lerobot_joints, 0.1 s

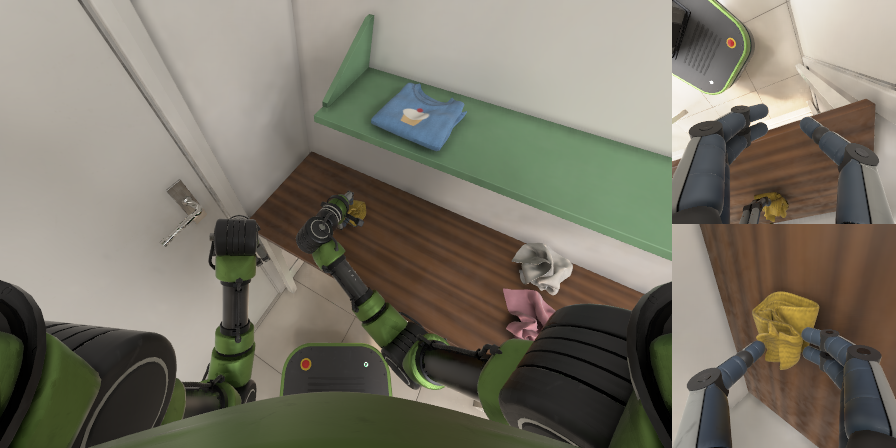R joints -41 7 102 -70 -75 -114, 567 -34 855, 53 -28 -80, -71 37 -60, 40, tips 0 -29 146, 12 27 147, -12 28 147. L joints -6 -10 140 -22 -92 -148, 412 227 877, 7 -4 -100, 83 55 4, 34, tips 0 26 145, 12 -25 146, -12 -25 146. Torso joints 540. Base. Camera 101 1 1531, 52 0 -85, 0 -100 0
{"right_j1.pos": -40.9, "right_j2.pos": 7.2, "right_j3.pos": 102.1, "right_j4.pos": -69.9, "right_j5.pos": -75.1, "right_j6.pos": -114.4, "right_grip.pos": 32, "right_thumb_x.pos": 0.0, "right_thumb_y.pos": -29.5, "right_thumb_z.pos": 145.8, "right_index_x.pos": 11.5, "right_index_y.pos": 27.4, "right_index_z.pos": 146.6, "right_middle_x.pos": -11.5, "right_middle_y.pos": 28.0, "right_middle_z.pos": 146.6, "left_j1.pos": -5.5, "left_j2.pos": -10.4, "left_j3.pos": 140.3, "left_j4.pos": -22.3, "left_j5.pos": -92.5, "left_j6.pos": -148.1, "left_grip.pos": 27, "left_thumb_x.pos": 0.0, "left_thumb_y.pos": 26.2, "left_thumb_z.pos": 145.1, "left_index_x.pos": 11.5, "left_index_y.pos": -25.1, "left_index_z.pos": 146.3, "left_middle_x.pos": -11.5, "left_middle_y.pos": -25.1, "left_middle_z.pos": 146.4, "t1.pos": 540.5, "forward.pos": 0.0, "left.pos": 0.0, "turn_left.pos": 0.0}

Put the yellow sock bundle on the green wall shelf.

{"right_j1.pos": -40.2, "right_j2.pos": 8.2, "right_j3.pos": 103.7, "right_j4.pos": -64.1, "right_j5.pos": -77.8, "right_j6.pos": -118.3, "right_grip.pos": 32, "right_thumb_x.pos": 0.0, "right_thumb_y.pos": -29.3, "right_thumb_z.pos": 145.8, "right_index_x.pos": 11.5, "right_index_y.pos": 27.8, "right_index_z.pos": 146.8, "right_middle_x.pos": -11.5, "right_middle_y.pos": 27.9, "right_middle_z.pos": 147.2, "left_j1.pos": -5.5, "left_j2.pos": -10.4, "left_j3.pos": 140.4, "left_j4.pos": -22.3, "left_j5.pos": -92.5, "left_j6.pos": -148.1, "left_grip.pos": 27, "left_thumb_x.pos": 0.0, "left_thumb_y.pos": 26.9, "left_thumb_z.pos": 144.8, "left_index_x.pos": 11.5, "left_index_y.pos": -25.0, "left_index_z.pos": 146.3, "left_middle_x.pos": -11.5, "left_middle_y.pos": -25.0, "left_middle_z.pos": 146.5, "t1.pos": 540.5, "forward.pos": 0.0, "left.pos": 0.1, "turn_left.pos": 0.0}
